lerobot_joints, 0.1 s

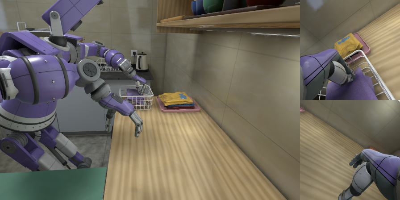R joints 83 96 -57 140 63 -65 56, 395 -310 203, 0 0 -100, 100 -5 0, 83, tips 15 -2 124, 21 95 125, 4 96 126, -12 96 122. L joints 106 81 -99 127 39 -58 72, 461 315 105, 4 1 -100, -99 -16 -4, 0, tips 12 -43 123, 21 -44 123, 3 -53 127, -13 -47 122. Torso joints 427. Base. Camera 451 -825 528, 6 92 -38, 100 -5 4
{"right_j1.pos": 83.2, "right_j2.pos": 95.6, "right_j3.pos": -56.6, "right_j4.pos": 140.4, "right_j5.pos": 62.7, "right_j6.pos": -64.7, "right_j7.pos": 55.7, "right_grip.pos": 86, "right_thumb_x.pos": 14.9, "right_thumb_y.pos": -2.4, "right_thumb_z.pos": 124.5, "right_index_x.pos": 20.8, "right_index_y.pos": 95.4, "right_index_z.pos": 125.3, "right_middle_x.pos": 3.9, "right_middle_y.pos": 95.8, "right_middle_z.pos": 125.5, "right_ring_x.pos": -12.4, "right_ring_y.pos": 96.0, "right_ring_z.pos": 121.5, "left_j1.pos": 106.4, "left_j2.pos": 81.2, "left_j3.pos": -99.2, "left_j4.pos": 126.8, "left_j5.pos": 38.8, "left_j6.pos": -58.3, "left_j7.pos": 72.1, "left_grip.pos": 0, "left_thumb_x.pos": 12.4, "left_thumb_y.pos": -43.5, "left_thumb_z.pos": 123.5, "left_index_x.pos": 20.9, "left_index_y.pos": -44.0, "left_index_z.pos": 123.4, "left_middle_x.pos": 3.2, "left_middle_y.pos": -52.7, "left_middle_z.pos": 127.0, "left_ring_x.pos": -13.0, "left_ring_y.pos": -47.1, "left_ring_z.pos": 121.7, "t1.pos": 427.2, "forward.pos": 0.0, "left.pos": 0.0, "turn_left.pos": 0.0}

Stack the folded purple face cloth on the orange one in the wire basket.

{"right_j1.pos": 83.2, "right_j2.pos": 95.6, "right_j3.pos": -56.6, "right_j4.pos": 140.4, "right_j5.pos": 62.8, "right_j6.pos": -64.7, "right_j7.pos": 55.7, "right_grip.pos": 86, "right_thumb_x.pos": 15.1, "right_thumb_y.pos": -1.8, "right_thumb_z.pos": 124.4, "right_index_x.pos": 20.8, "right_index_y.pos": 95.6, "right_index_z.pos": 125.3, "right_middle_x.pos": 4.0, "right_middle_y.pos": 95.9, "right_middle_z.pos": 125.6, "right_ring_x.pos": -12.4, "right_ring_y.pos": 96.2, "right_ring_z.pos": 121.5, "left_j1.pos": 106.5, "left_j2.pos": 81.2, "left_j3.pos": -99.0, "left_j4.pos": 127.0, "left_j5.pos": 39.0, "left_j6.pos": -58.5, "left_j7.pos": 72.1, "left_grip.pos": 0, "left_thumb_x.pos": 20.9, "left_thumb_y.pos": -81.8, "left_thumb_z.pos": 100.0, "left_index_x.pos": 17.8, "left_index_y.pos": -23.7, "left_index_z.pos": 111.3, "left_middle_x.pos": 5.2, "left_middle_y.pos": -35.7, "left_middle_z.pos": 118.2, "left_ring_x.pos": -12.9, "left_ring_y.pos": -46.8, "left_ring_z.pos": 121.6, "t1.pos": 427.2, "forward.pos": 0.0, "left.pos": 0.0, "turn_left.pos": 0.0}
